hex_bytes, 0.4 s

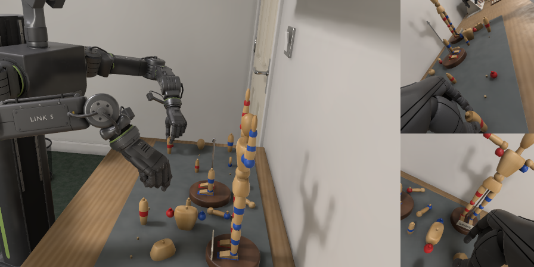R -76 388 639, 6 98 17, 94 0 -33, 16, tips 12 19 105, 12 59 105, 6 37 62, -9 34 55, -18 33 50. L -80 475 1093, -15 98 -9, -51 0 86, 7, tips 13 -24 104, 13 -50 105, 5 -37 59, -8 -34 53, -18 -33 48. Base. Camera 538, 2 38 93, 100 -6 0

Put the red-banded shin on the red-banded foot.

800800800800800800CCB8008008008008008008008008008008008008008008008058037A2800800800FFF8008008008008008008017FE7D98018017D98018007DB800800800
